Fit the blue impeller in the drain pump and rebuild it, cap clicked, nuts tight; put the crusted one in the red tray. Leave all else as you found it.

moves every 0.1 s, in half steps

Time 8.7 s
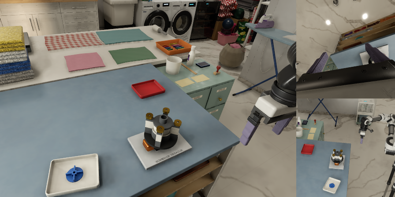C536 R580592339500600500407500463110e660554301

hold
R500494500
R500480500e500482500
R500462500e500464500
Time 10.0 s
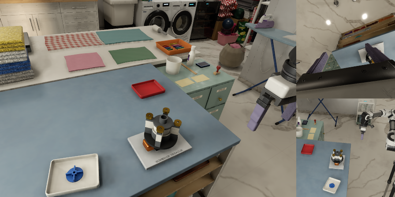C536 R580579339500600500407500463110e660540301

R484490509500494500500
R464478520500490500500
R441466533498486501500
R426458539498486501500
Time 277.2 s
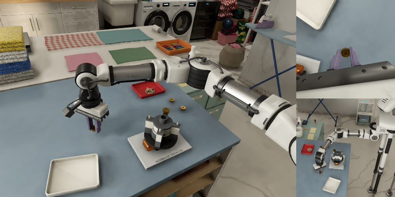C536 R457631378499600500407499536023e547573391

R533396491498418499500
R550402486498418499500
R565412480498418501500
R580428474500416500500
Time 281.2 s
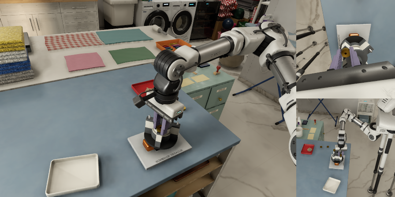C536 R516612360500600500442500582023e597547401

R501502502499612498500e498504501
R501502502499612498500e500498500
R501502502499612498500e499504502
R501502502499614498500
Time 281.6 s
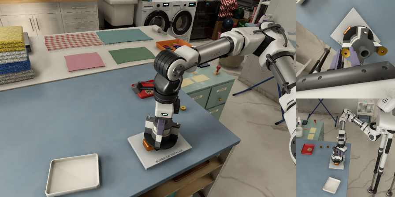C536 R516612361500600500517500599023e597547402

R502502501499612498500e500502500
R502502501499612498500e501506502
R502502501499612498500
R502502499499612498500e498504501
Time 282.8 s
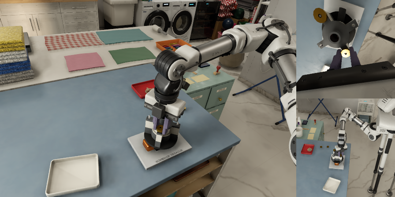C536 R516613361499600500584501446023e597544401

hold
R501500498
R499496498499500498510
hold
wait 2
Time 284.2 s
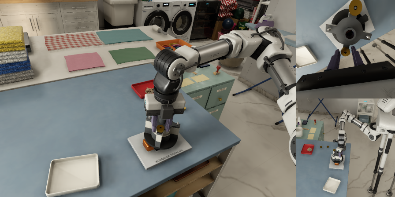C536 R516612360500600500597500526033e596551403

R500502500498380501500
R500500500498380501500
R500500500500380500500e492540508
R500500500501380502500
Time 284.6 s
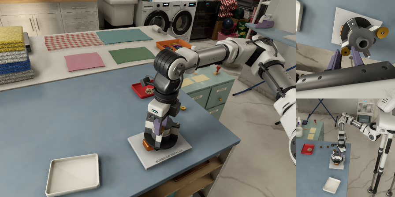C536 R516612360500600500545500589033e595559405

R500502500500380500500
R500502500500380500500
R499500498500380500500
R499500498498380501500
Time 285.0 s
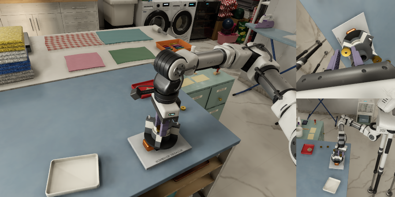C536 R516612360500600500473500596033e594565406

R500500500498378501500e498510501
R501500502500380500500e500500500
R501500502501380502500
R500500500500380500500
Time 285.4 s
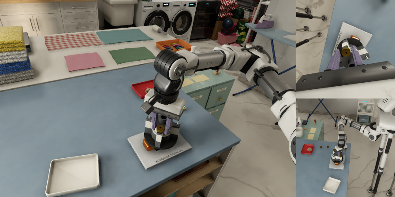C536 R516612360500600500406500534033e594567406

R500502500500380500500e502492499
R499500498500380500500e504482499
R500500500498380501500
R500500500498380501500e500506500
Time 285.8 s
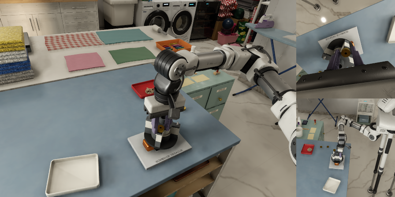C536 R516612360500600500412500452033e594567406

R499500502500380500500e502492499
R500500500500380500500
R499500498500380500500
R500500500500380500500
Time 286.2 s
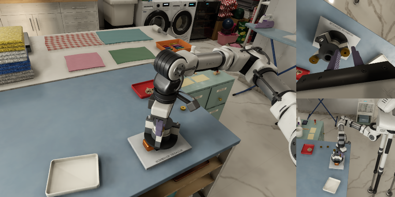C536 R516612360500600500478500402033e593568406

R500500500500386500467
R502500499500426500500
R500500500500470500500
hold
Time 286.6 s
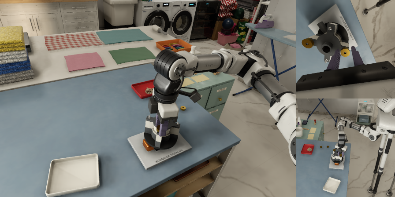C536 R516612360500600500521500402027e593571406

hold
hold
R501500498500508500500
R501500498500546500500
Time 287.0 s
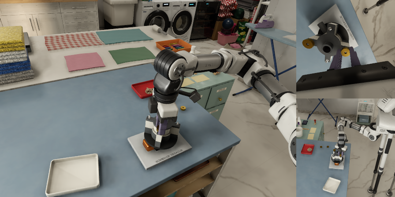C536 R516612361500600500517500401023e593571406

R501500498500590500500
R501500498500616500500
R501500498500622500500
R501500498500622500500
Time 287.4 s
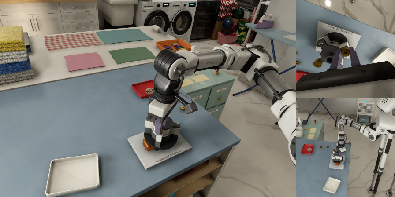C536 R516612361500600500442500418023e594566406

R501500498500622500500
R501500498500622500500
R501500498500622500500
R502500499499622498500
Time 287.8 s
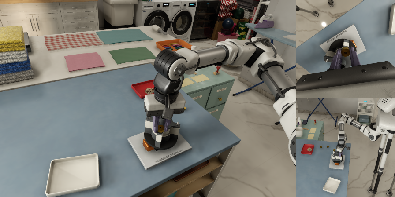C536 R516612361500600500401500489023e595560405

R502500499499622498500
R502500499500622500500
R502500499499622498500
R502500499499622498500
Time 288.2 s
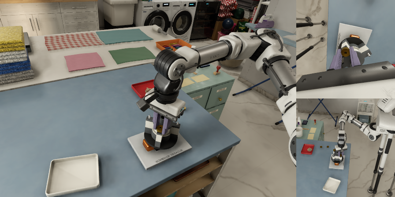C536 R516612361500600500426500568023e596552403

R502500499499622498500
R502500499499620498500e500476492
R502500499499620498500e498496499
R502500499499620498500e498496499
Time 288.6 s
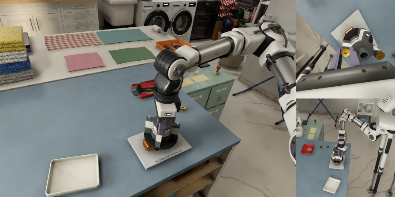C536 R516612361499600500491500600023e597547402

R502500499499620498500e499506502
R502500499499620498500
R502500499499622498500e498500501
R502500499499622498500e498502501
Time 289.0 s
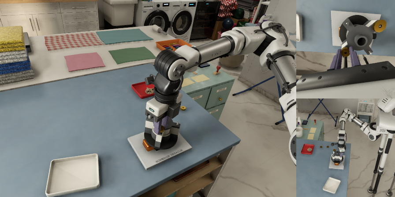C536 R516612361499600500576500565023e597546401

R502500499499620498500e498502501
R502500499499620498500e496506501
R502500499499620498500
R502500499499620498500e500480494
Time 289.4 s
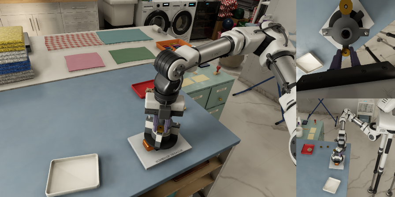C536 R516612361500600500600500496023e597547401

R502500499499612498510e500498500
R502500499499574498500
hold
R500500500500506500500
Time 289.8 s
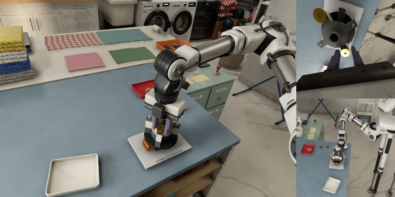C536 R516612360500600500584500446033e597546401

hold
hold
R500500500
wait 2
R500500500500452500500e498526509
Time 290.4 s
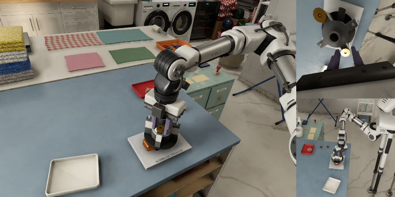C536 R516612360500600500584500445033e597546401

R500500500498406501500
R499500498498380501500
R500500500500380500500
R500500500500378500500
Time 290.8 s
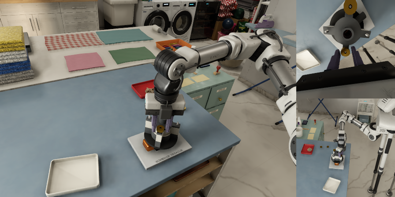C536 R516612360500600500599500516033e596554404

R500500500500380500500e492540508
R500502500500380500500
R500502500500378500500
R500500500500378500500
